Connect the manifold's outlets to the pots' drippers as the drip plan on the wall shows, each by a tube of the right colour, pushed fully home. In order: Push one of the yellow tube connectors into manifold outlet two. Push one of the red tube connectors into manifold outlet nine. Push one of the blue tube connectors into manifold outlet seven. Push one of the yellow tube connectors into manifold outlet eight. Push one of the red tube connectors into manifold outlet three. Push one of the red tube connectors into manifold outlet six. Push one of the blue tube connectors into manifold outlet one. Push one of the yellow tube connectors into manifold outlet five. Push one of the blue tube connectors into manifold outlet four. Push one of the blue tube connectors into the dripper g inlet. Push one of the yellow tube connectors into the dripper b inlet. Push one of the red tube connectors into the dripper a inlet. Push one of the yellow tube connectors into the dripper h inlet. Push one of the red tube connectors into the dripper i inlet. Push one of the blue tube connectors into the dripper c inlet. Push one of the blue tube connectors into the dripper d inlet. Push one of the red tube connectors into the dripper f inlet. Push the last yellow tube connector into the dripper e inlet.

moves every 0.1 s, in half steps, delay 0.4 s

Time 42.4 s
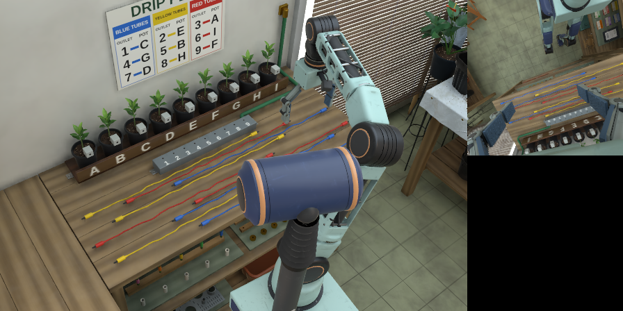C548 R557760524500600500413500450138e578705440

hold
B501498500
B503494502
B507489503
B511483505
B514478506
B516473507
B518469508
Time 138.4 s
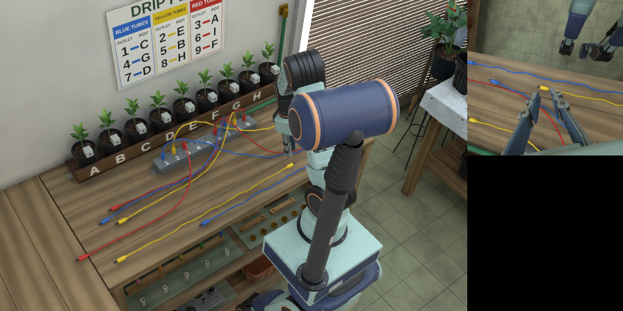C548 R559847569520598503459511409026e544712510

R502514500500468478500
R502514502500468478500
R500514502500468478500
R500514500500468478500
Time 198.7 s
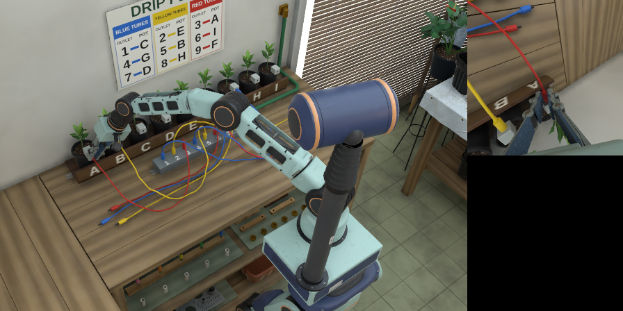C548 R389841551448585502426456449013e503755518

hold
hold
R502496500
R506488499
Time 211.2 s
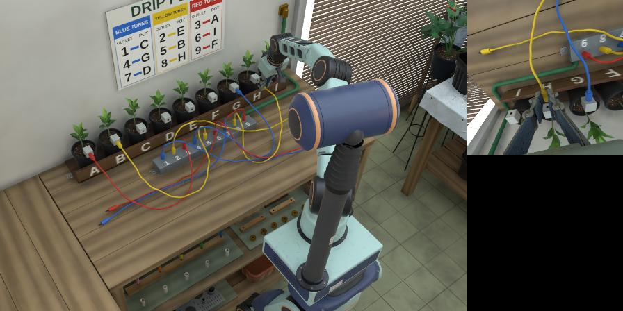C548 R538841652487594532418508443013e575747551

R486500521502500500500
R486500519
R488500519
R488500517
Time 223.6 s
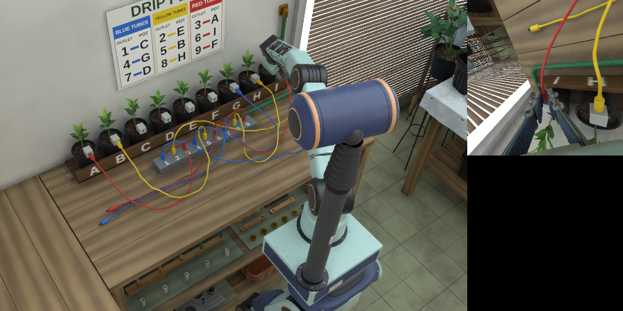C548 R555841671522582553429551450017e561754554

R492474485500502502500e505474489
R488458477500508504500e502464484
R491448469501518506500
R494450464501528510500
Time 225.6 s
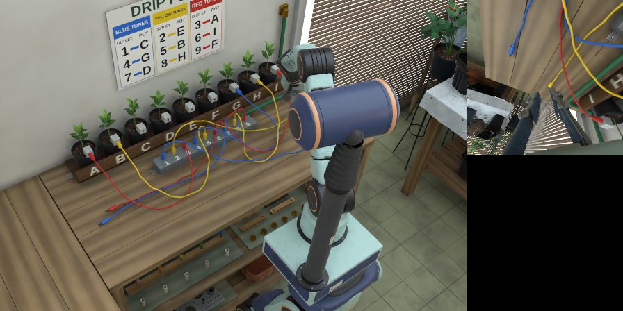C548 R578840627534588534409522535026e561725534

R539526444501536514500
R535532452501536512500
R525538467503536512500
R510544483503534512500
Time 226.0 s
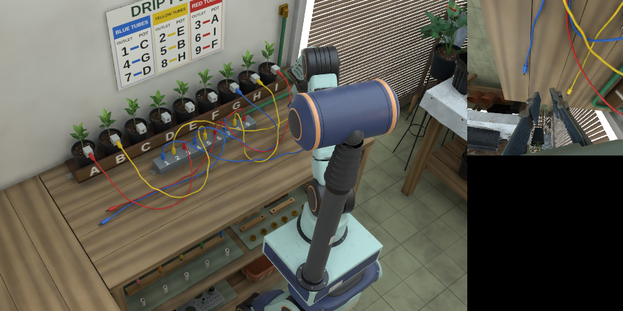C548 R587846614533590527420512558026e563722531

R503544494501530512500
R500536500501522508500
R500526500502514504500
R498516500
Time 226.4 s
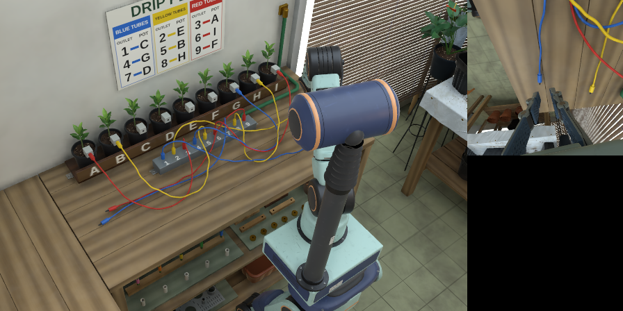C548 R594853605531593521438503578026e564724533

R500506500500500502500
hold
hold
hold
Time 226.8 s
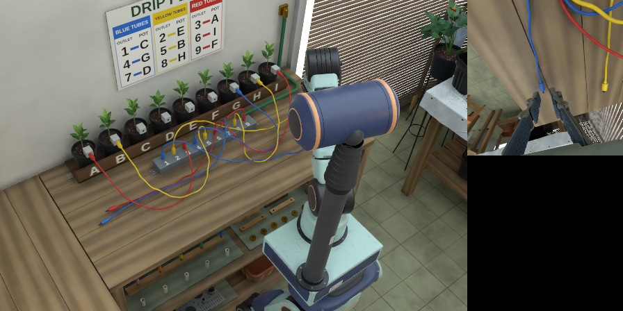C548 R594860605529594518449500586026e564727537

R498508496500504498500
R499516492500508498500
R497528492498508500500
R499532494498508500500
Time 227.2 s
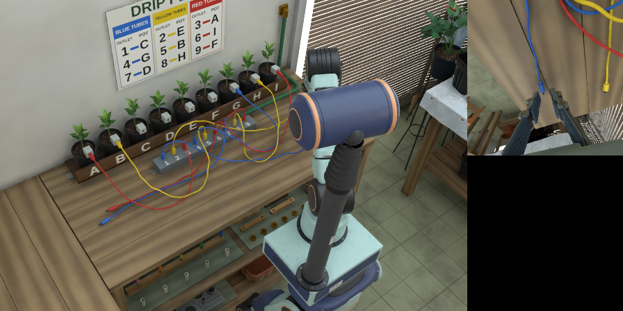C548 R594861605528594518450499586026e565727537

R500530496
R500522498
R500512500
R500506500
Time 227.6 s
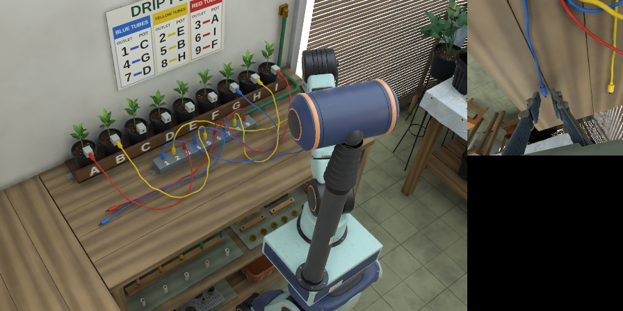C548 R594865604530594515454500589026e562731540

hold
R500506500500500500490
R500506500500500500490
R500506500500500500490
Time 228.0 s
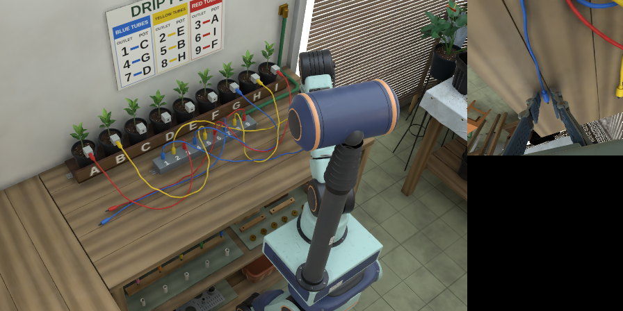C548 R594868603530594515455500589026e561733541

R500506500500500500482
hold
hold
hold
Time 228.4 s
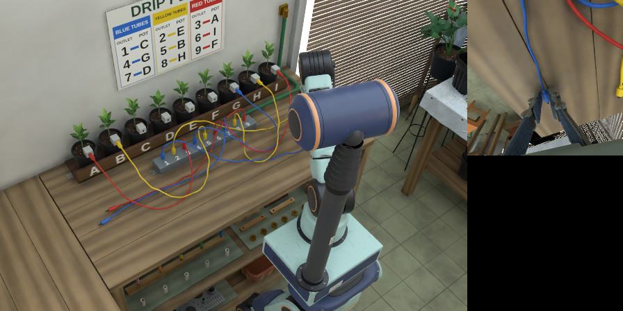C548 R594869603530594515455500589016e561733541

hold
hold
hold
R500498500
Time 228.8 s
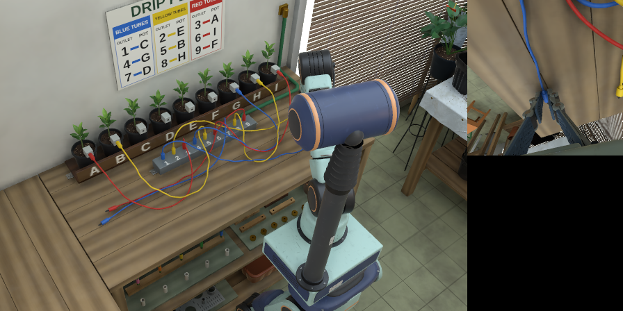C548 R594869603530594515455500589013e561733541

R500486500
R498458500500494500500e514470479
R498432500500490500500e521454464
R498412500500484500500e525444449
R494404503500478500500e527442443
R479408510500476500500e519452448
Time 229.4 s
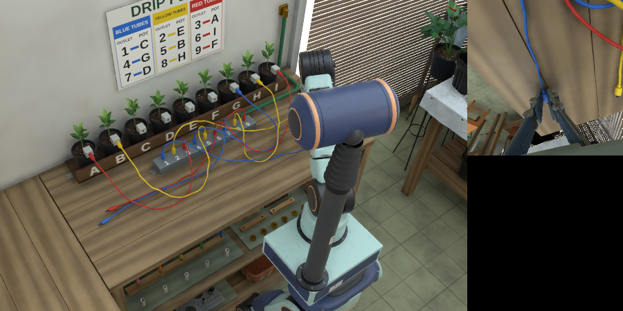C548 R594867603530594515455500589012e561732540

R460420520498476500500e510466459
R437434530498478498500e497482474
R421446538500476498500
R413454539500476500500
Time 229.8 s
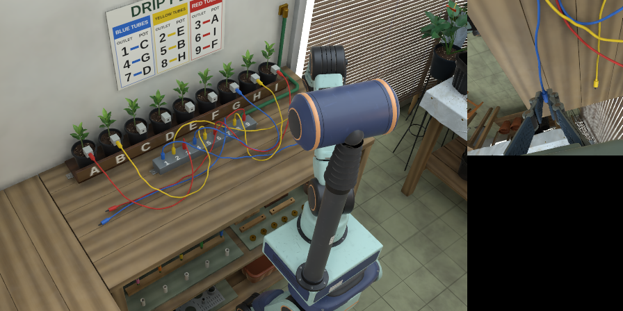C548 R591845604527594521441499581012e567718527

R409458535500476500500
R407466519500476500500
R406476501500476500500
R404488481500476500500
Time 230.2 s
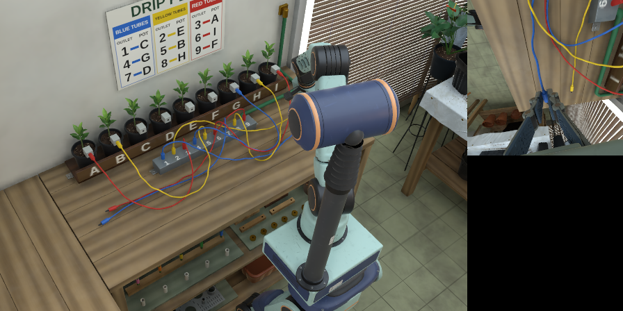C548 R576833611524594524428500569012e565715523

R400496466500474500500
R398498460500474502500
R400498460500476502500
R402500459498478500500
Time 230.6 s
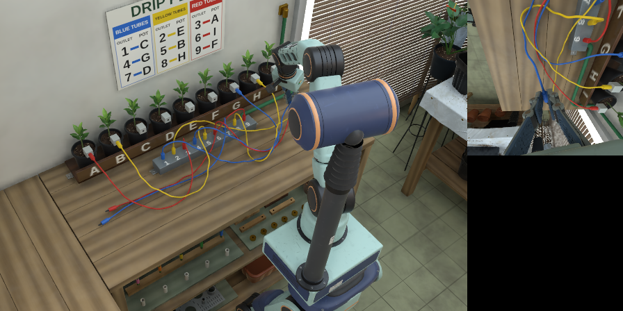C548 R555827612519594528417501555012e560714521

R400500460498476500500
R399500458500476500500
R402500459500476500500e481498490
R402498459500476500500e481502494
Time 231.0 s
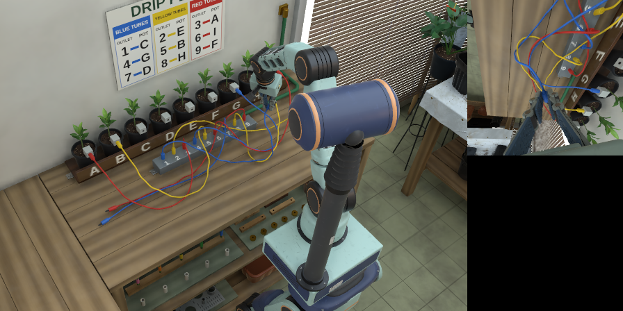C548 R534827604514594531408501539012e555712516

R400498460498476502500
R398498460498476502500
R398498460500476500500
R400500460500476500500
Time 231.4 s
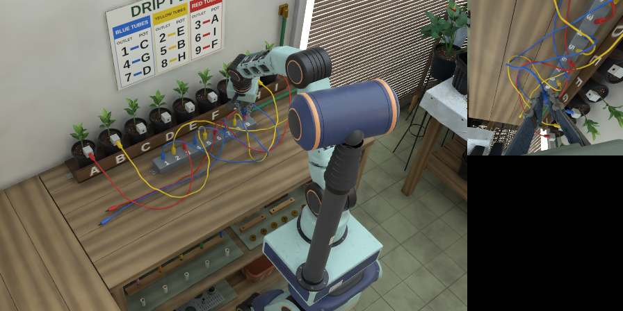C548 R515827596509594533403501524012e551712513

R402500459500474500500
R402498461500474502500
R397498458500476502500
R399500458500476500500
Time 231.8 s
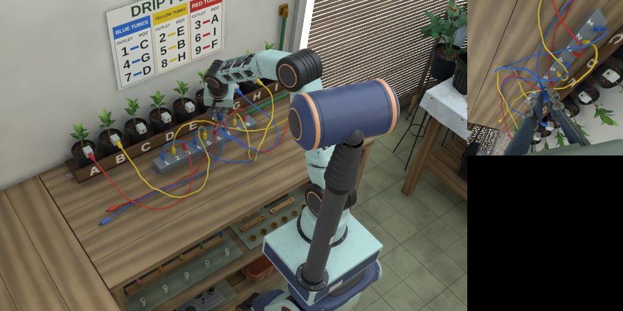C548 R490826586502594534400501504012e543714512

R400500460500476500500
R400498460500476502500
R404500461500476502500e465526508
R408504465500474502500e465530510
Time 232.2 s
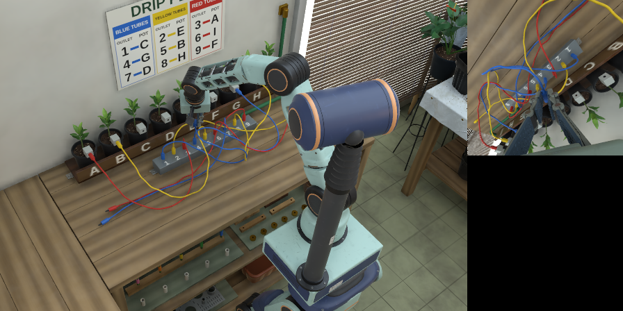C548 R468826577496594534401501485012e535717512

R419512474500476500500e465532510
R441526488502476502500e471530515
R460540500502476502500
R477548512500476502500
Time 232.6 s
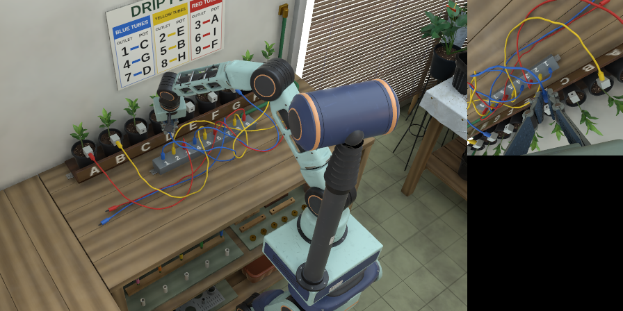C548 R450826570491594532405501469012e529721512

R484550520498478500500
R486542519500482502500
R488528519500488502500
R490512517500494500500
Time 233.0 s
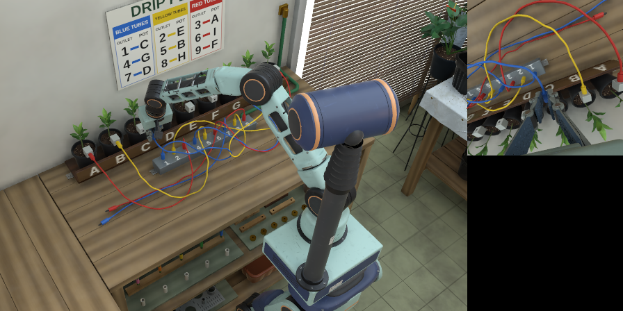C548 R437834568484594530413502451012e522730517

R489504515500498500500
R493502509
R496500504
hold
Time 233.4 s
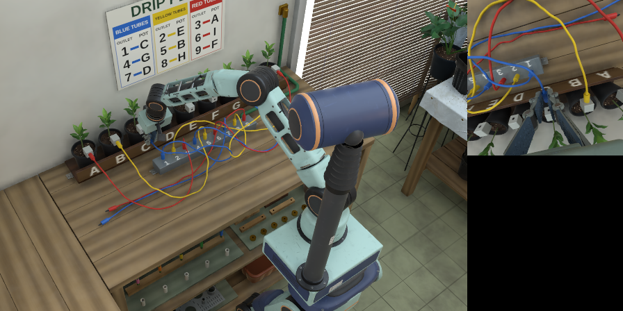C548 R435840572481594528418501443012e520734521

hold
hold
R500500502
R499500506500500498500
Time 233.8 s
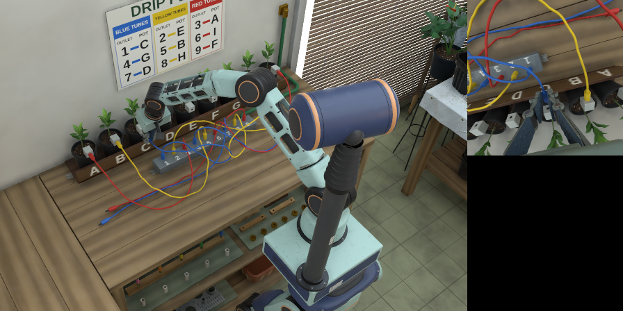C548 R434841574481594528418501442012e519737522

R497500512498500498500
R496500517
R494500519
R490500519
R486500519
R488500517
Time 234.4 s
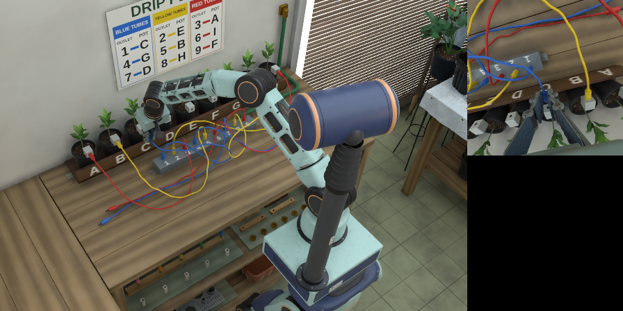C548 R433841575482594528418501442012e519738523

R486500519
R488500519
R488500517
hold
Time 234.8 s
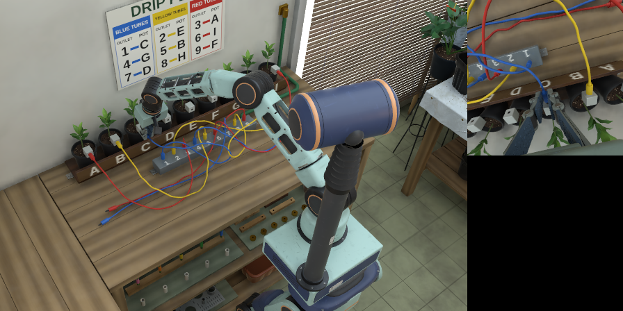C548 R431841579482595527418501442012e518742525

R495498509
R496498504
R500500500
R504500496
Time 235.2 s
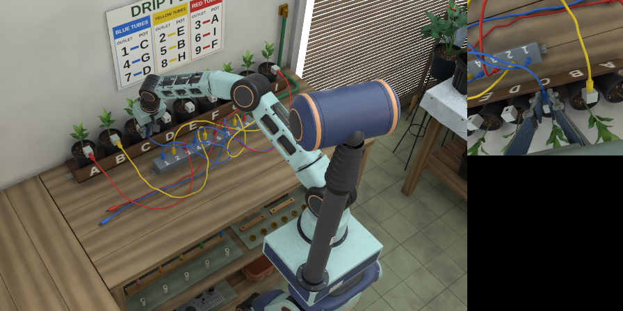C548 R430841581483595526418501442012e516744526

hold
hold
R504500496498500498513
hold
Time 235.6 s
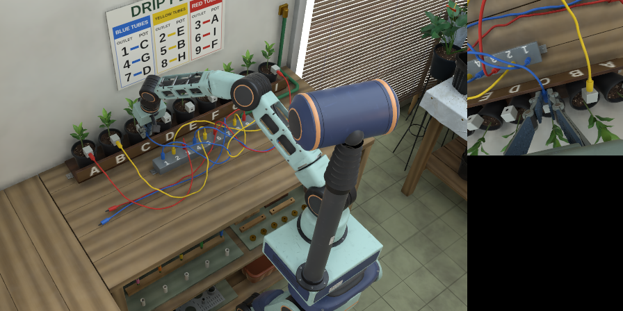C548 R430841581482595527418501442012e517743526

hold
hold
R500498500
R502490498
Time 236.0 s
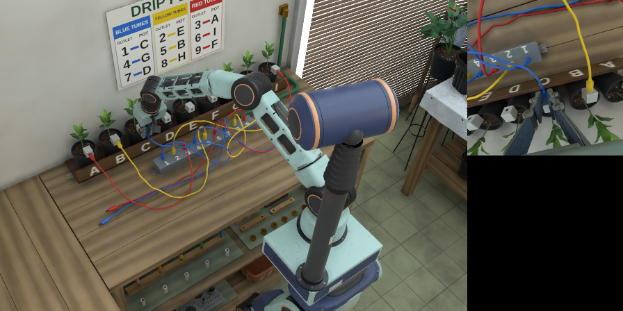C548 R430841580482595527418501442017e517743526

R504480496500498500500
R505460491500494500500
R507444485500486500500
R503438470500476500500
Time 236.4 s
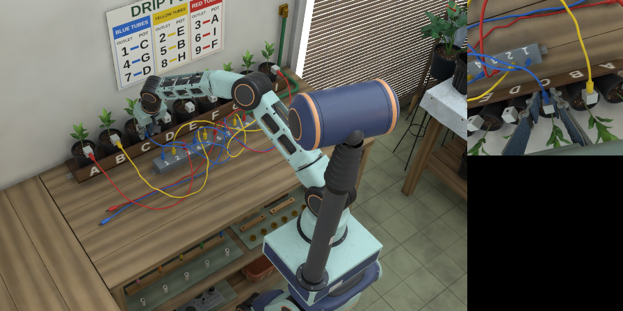C548 R431840580482595527418501442026e517742525

R496448456500468500500
R480470440500464498500
R468492423500464498500e506490495
R461506413500464500500e497496494
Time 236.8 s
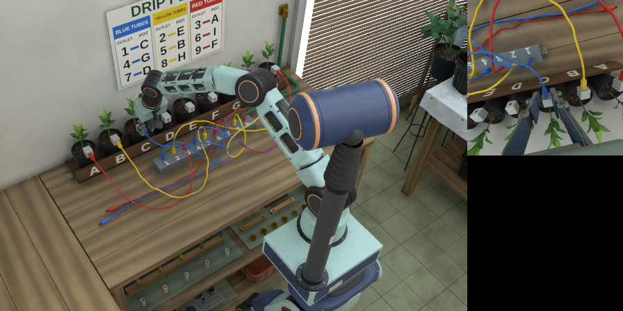C548 R432831577480594526423501436026e522735524

R459510412500462500500
R459510410498462500500
R459510410498462500500
R459510412500462500500
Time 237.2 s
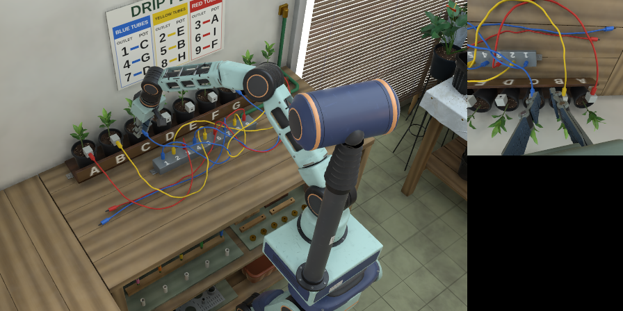C548 R428825565475595521440501420026e524732522

R459510412500462500500
R459512410498462500500
R459510412498462500500
R459510412500462500500
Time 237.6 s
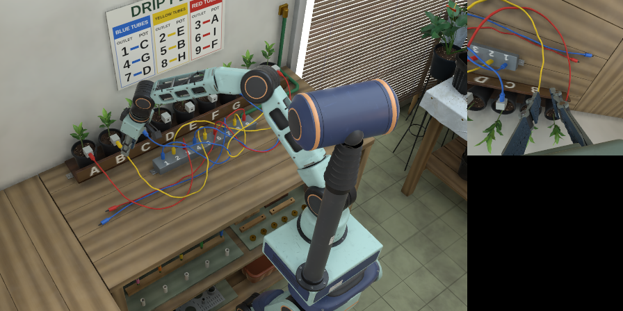C548 R418828544470595512468501405026e521733520

R459510410500462500500e469530493
R464514415500464500500
R466518425498464500500
R478536444498462502500
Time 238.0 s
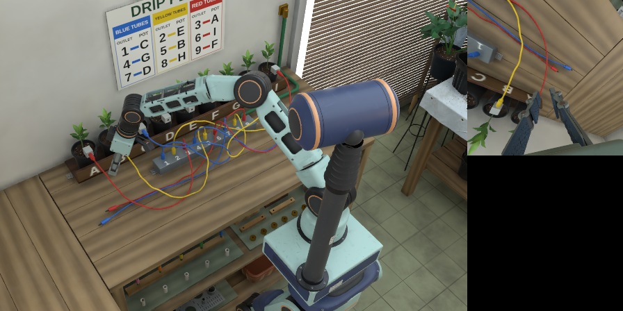C548 R409830525468595502496501400026e515737517

R493556469500462502500
R507574493500462500500
R511582507498462500500
R511582511498464500500
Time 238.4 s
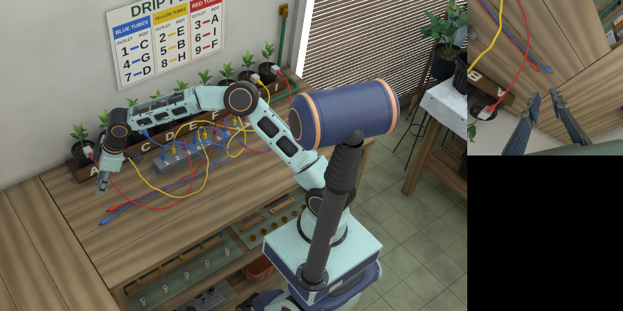C548 R402833507469595493524501403026e508745517

R507568505500468502500
R504552502500474502500
R502540500500482500500
R500522502
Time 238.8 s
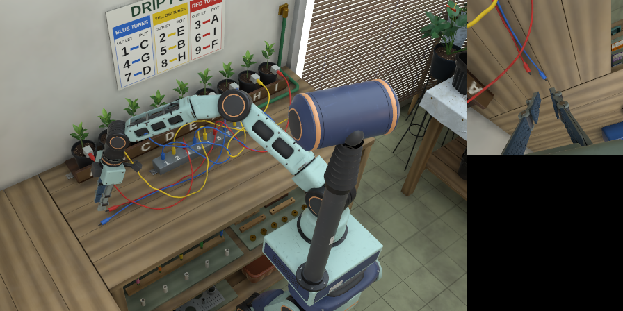C548 R403850506472595484550500414026e506757523

R500512498
hold
hold
hold
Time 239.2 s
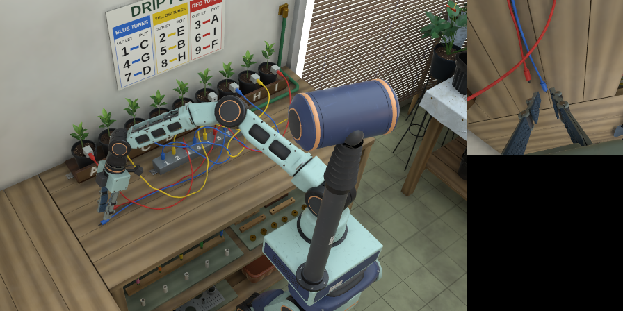C548 R404860506475594479564500424026e504764525

R500506502500498500500
R498516504498494500500
R498528504498494500500
R498532502498494500500
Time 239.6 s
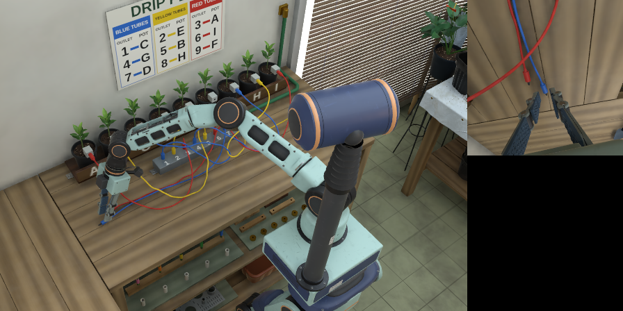C548 R403861506474594479564501423026e504765525

R500530500
R500520500
R500512500
hold
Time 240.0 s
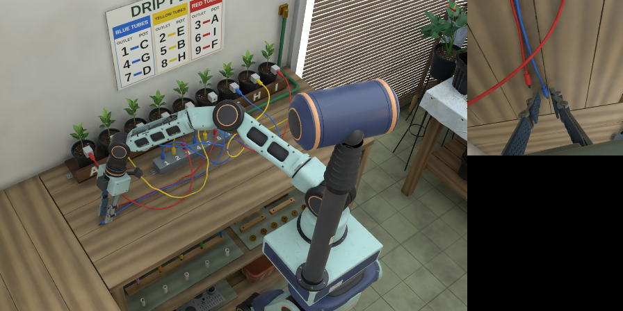C548 R403866507475594477568500426026e503769525

hold
R500506500
R500506500500500500490
R500506500500500500490
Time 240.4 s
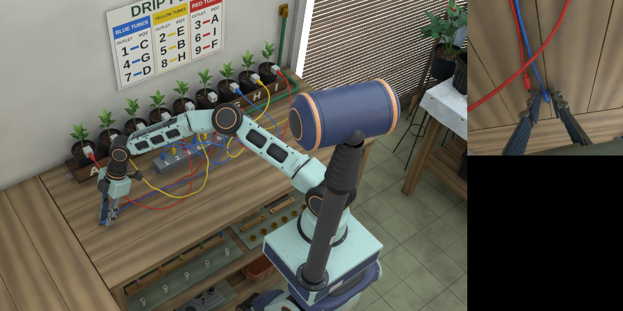C548 R403868507475594477568499427026e503771525

R498506502500500500477
R498506502
hold
hold
hold
